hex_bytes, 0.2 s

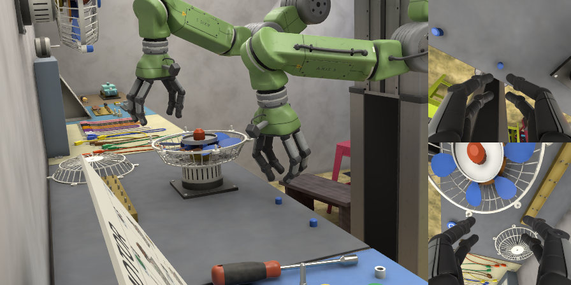R -150 187 1179, -8 99 12, -77 1 -63, 83, tips 19 -50 147, 18 49 147, -18 49 147, -18 -49 147. L 124 293 981, 12 98 13, -75 0 66, 21, tips 19 18 147, 18 -19 146, -18 -19 147, -18 19 146. Base. Camera 355, -1 22 98, 100 7 0

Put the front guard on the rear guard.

5E08B48B57FE8667A31818007717F58008927F68008937F68007727F7800800800800800800D4D800800800800800800800800800800800800800800800
